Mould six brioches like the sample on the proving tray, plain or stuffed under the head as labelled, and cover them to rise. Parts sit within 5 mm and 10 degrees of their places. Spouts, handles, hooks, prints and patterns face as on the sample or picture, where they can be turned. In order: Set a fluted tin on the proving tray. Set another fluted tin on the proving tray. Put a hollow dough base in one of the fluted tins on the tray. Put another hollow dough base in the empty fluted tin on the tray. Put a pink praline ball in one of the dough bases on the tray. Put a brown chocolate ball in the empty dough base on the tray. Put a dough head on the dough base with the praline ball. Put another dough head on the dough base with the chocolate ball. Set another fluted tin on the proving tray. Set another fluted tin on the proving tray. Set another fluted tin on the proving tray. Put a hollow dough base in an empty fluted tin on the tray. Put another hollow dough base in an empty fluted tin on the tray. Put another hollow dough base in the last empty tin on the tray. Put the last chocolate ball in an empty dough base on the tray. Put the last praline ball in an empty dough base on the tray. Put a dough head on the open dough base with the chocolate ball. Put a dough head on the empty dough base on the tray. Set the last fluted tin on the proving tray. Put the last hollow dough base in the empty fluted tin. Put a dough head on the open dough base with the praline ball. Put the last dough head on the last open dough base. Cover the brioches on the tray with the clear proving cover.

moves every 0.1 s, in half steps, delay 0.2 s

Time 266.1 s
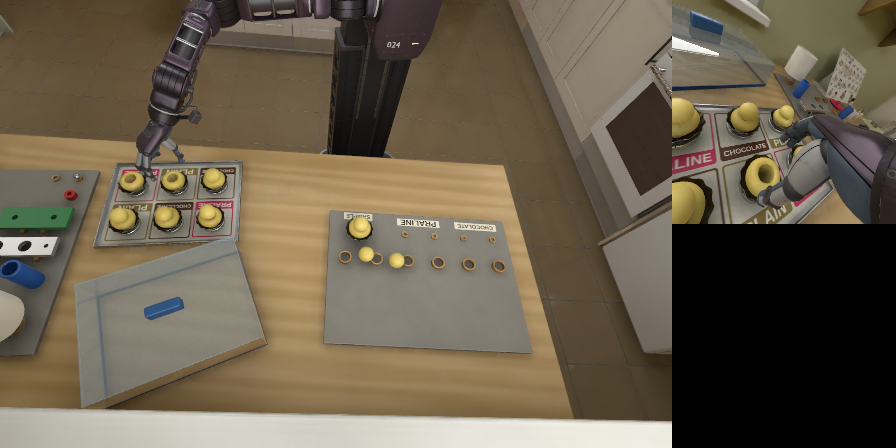C561 R410672380506599486429495429061t513502605i520575605m505576606r492533555l482533550e439622469

R602484465499488501500t500504500m500495500
R616494459500488500500t500504500
R619498456500488500500t500501500m500499500
R619498456499488501500t500506500i499496500m500497499r500501499l500500499
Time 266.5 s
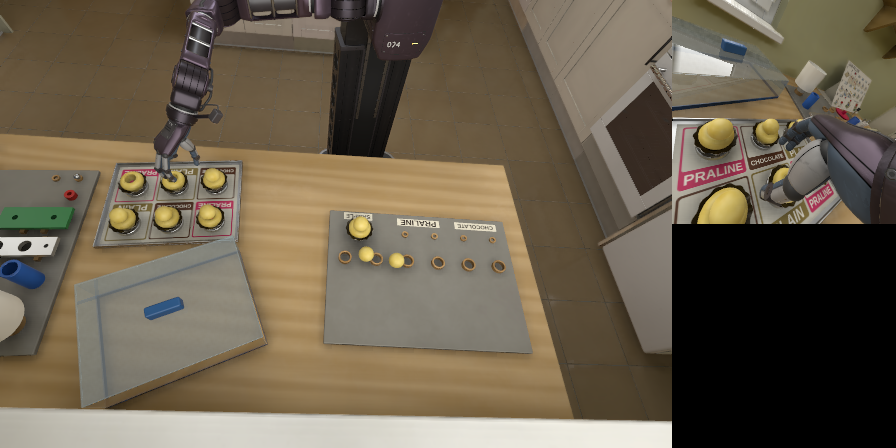C561 R427668374507599486434494425052t513506605i520571605m505571606r492533555l482533550e439621466

R619500456499486501500t500501500i500499500m500499499r500501500l500500501
R619498456499486501500t500506500i500497500m500497499r500500499l500500499
R618500458500486500500t500499500i500502500m500501500r500500501l500500501e519482434
R621500458499486499500
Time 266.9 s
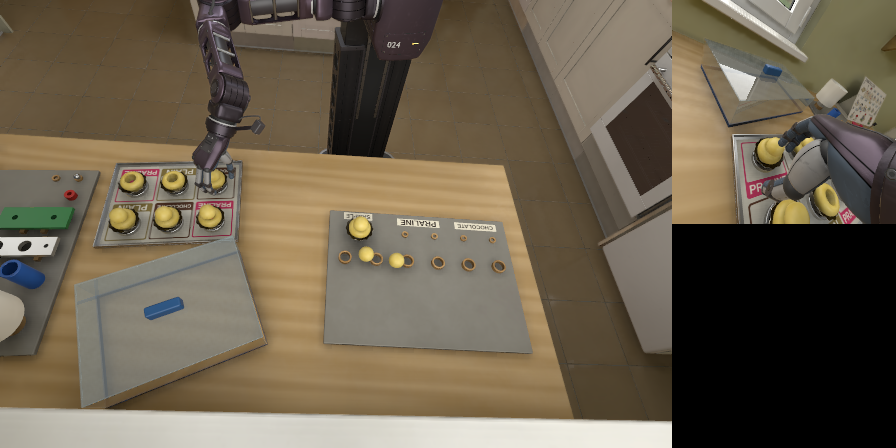C561 R450668366507599486441492420047t513509605i520569605m505569605r492534555l482533550e441619456

R619500459497488500500
R618500458499488501500
R618498458499488501500
R618498458499486501500e553470420
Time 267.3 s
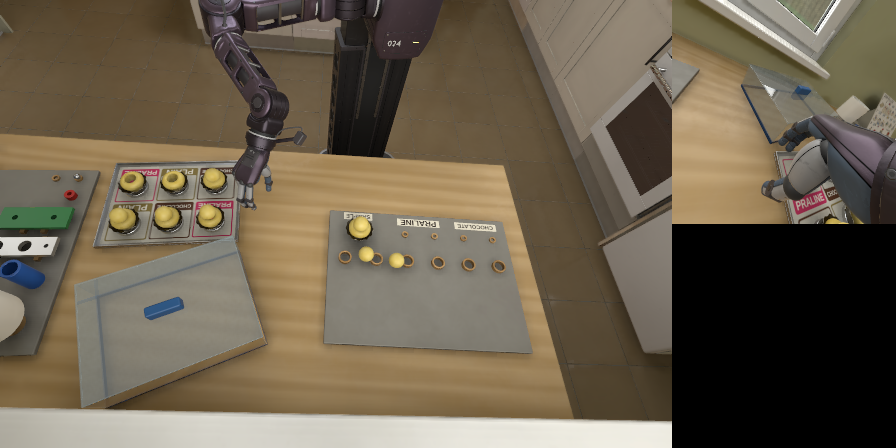C561 R473668357508599485448491415049t513509605i520570605m505570605r492534556l482533550e447616441

R619498459497486500500e559468420
R616496459497488500500e563474424
R618498460499488501500
R619500459499486501500
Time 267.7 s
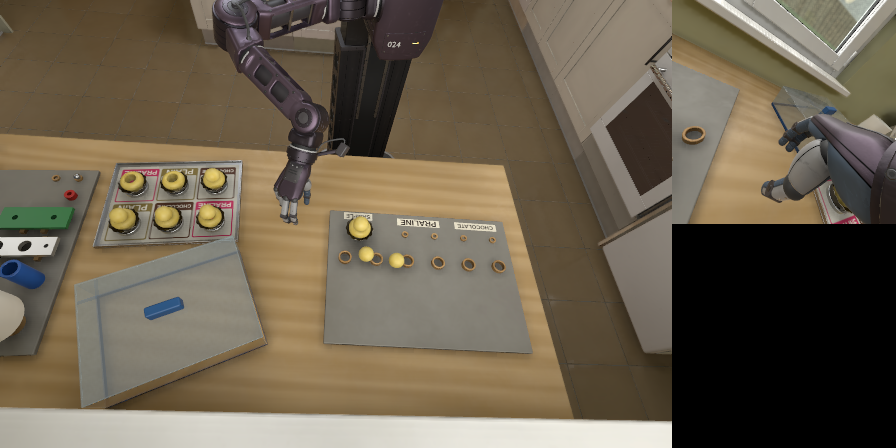C561 R496668349508599485456490411049t513509605i520570605m505570605r492534556l482533550e458611426

R619498459497486500500
R619498459497488500500
R619498459497488500500
R619500459499486501500
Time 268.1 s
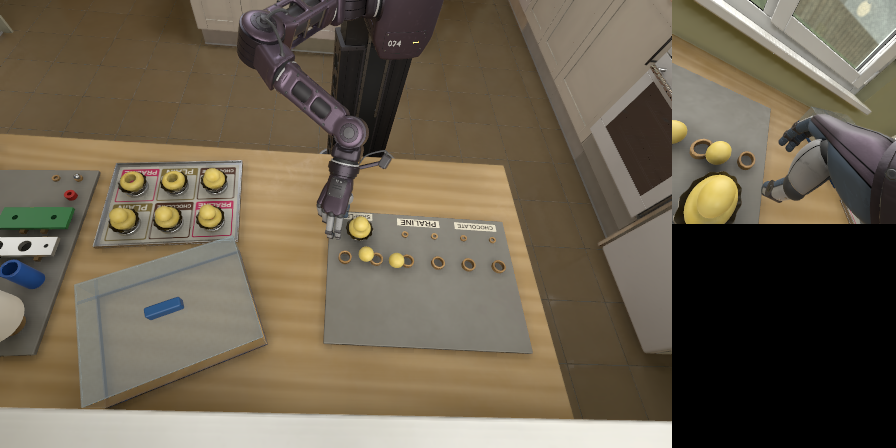C561 R520668340509598485464489407049t513508605i520570605m505570605r492534556l482533550e474610412

R616502459499486501500e598502457
R605512465497490500500
R591524470497492500500
R555536482
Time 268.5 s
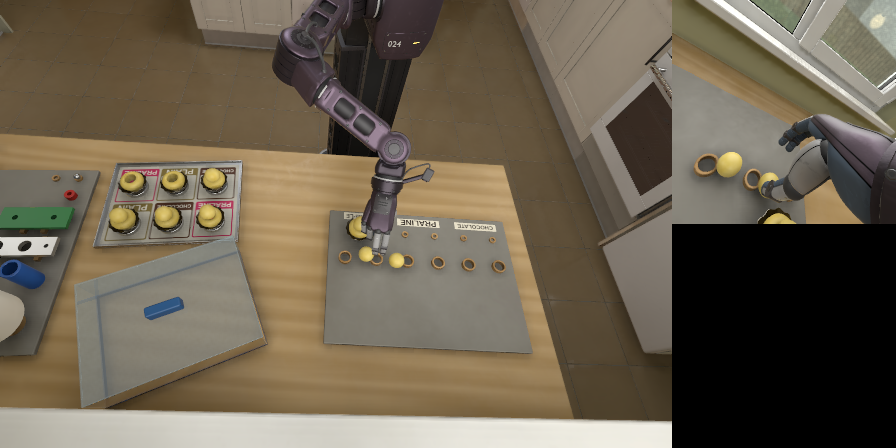C561 R542669332510598485472488405049t513508605i520570605m505570605r492534556l482533550e493611403

R524538493
R503526500
R500510503
hold
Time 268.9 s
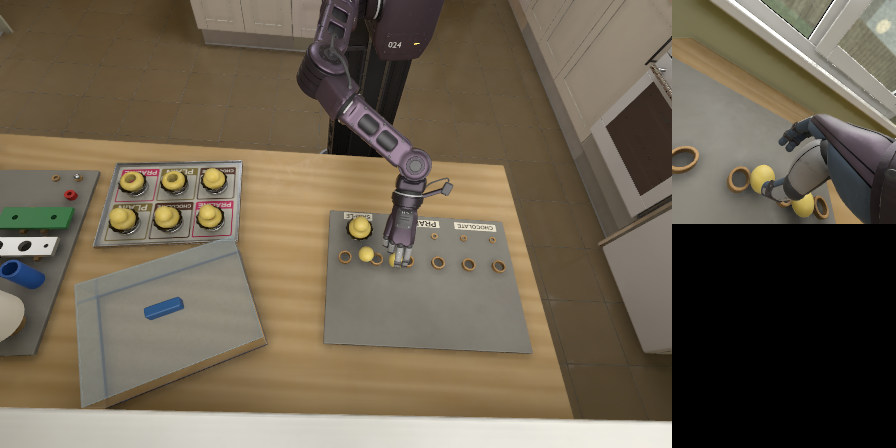C561 R549676330510598485474488404049t513508605i520570605m505570605r492534556l482533550e501616401

hold
hold
R500498503
R499498504
hold
